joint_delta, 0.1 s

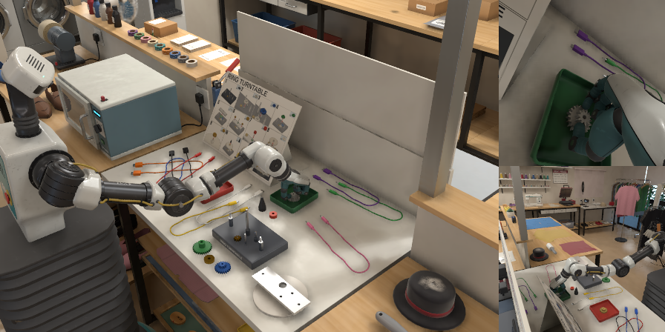R joints 61 6 48 3 -68 1, 725 -296 868, 0 0 -100, 100 -8 0, 12, tips 17 27 106, 17 66 108, 7 44 69, -9 40 61, -21 39 56. Torso joints 285. Camera -201 -1412 1955, 47 69 -55, 81 -58 -5

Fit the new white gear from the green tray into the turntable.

R500500500500498500488t500506498i501492497m500500498r500500498l500500498
